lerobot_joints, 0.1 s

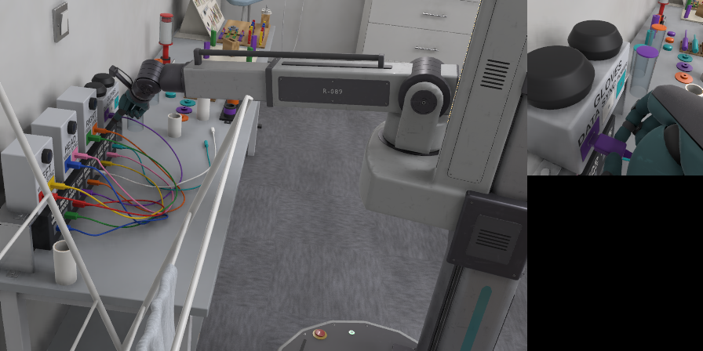R joints -3 82 191 -33 -51 104, 851 -28 151, 48 22 -85, 26 -96 -10, 0, tips 17 35 104, 19 60 103, 7 33 70, -8 29 64, -17 31 56. Torso joints 701. Base. Camera 51 1366 874, 22 -85 -48, -95 -30 10
{"j1.pos": -2.8, "j2.pos": 81.6, "j3.pos": 191.1, "j4.pos": -33.2, "j5.pos": -51.2, "j6.pos": 103.9, "grip.pos": 0, "thumb_x.pos": 17.1, "thumb_y.pos": 35.1, "thumb_z.pos": 104.1, "index_x.pos": 19.0, "index_y.pos": 59.6, "index_z.pos": 103.1, "middle_x.pos": 7.0, "middle_y.pos": 32.6, "middle_z.pos": 69.7, "ring_x.pos": -8.0, "ring_y.pos": 28.8, "ring_z.pos": 63.6, "little_x.pos": -17.2, "little_y.pos": 31.0, "little_z.pos": 56.0, "t1.pos": 701.5, "forward.pos": 0.0, "left.pos": 0.0, "turn_left.pos": 0.0}

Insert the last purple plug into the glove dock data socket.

{"j1.pos": -2.9, "j2.pos": 81.6, "j3.pos": 196.3, "j4.pos": -33.3, "j5.pos": -51.4, "j6.pos": 104.2, "grip.pos": 0, "thumb_x.pos": 20.6, "thumb_y.pos": 56.0, "thumb_z.pos": 90.0, "index_x.pos": 23.4, "index_y.pos": 39.5, "index_z.pos": 88.2, "middle_x.pos": 6.9, "middle_y.pos": 32.7, "middle_z.pos": 69.7, "ring_x.pos": -8.6, "ring_y.pos": 29.0, "ring_z.pos": 62.4, "little_x.pos": -16.6, "little_y.pos": 31.0, "little_z.pos": 56.7, "t1.pos": 701.5, "forward.pos": 0.0, "left.pos": 0.0, "turn_left.pos": 0.0}
